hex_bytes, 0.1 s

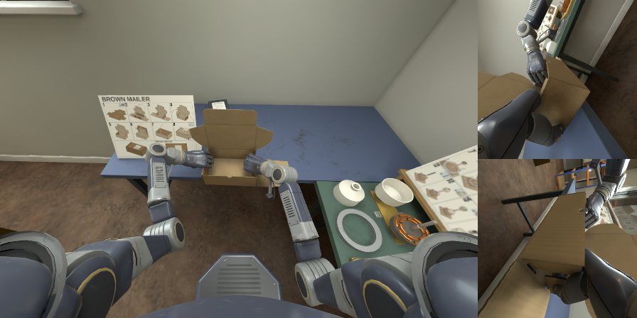R 66 627 444, 11 71 69, -98 -3 19, 0, tips 7 37 124, 22 48 125, 5 49 123, -13 49 122, -28 50 109. L -152 629 440, 27 86 44, -96 22 16, 4, tips 15 -37 123, 21 -56 124, 3 -55 126, -13 -57 122, -28 -59 110. Base. Head 0 53. Camera 1433, 0 80 61, 100 0 0

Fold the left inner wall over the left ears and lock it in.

8128627EB800800800FF98008008008008008008008008008008008008008008008098617E1800800800FFF7F180880C800800800800800800800800800800800800800800800800800
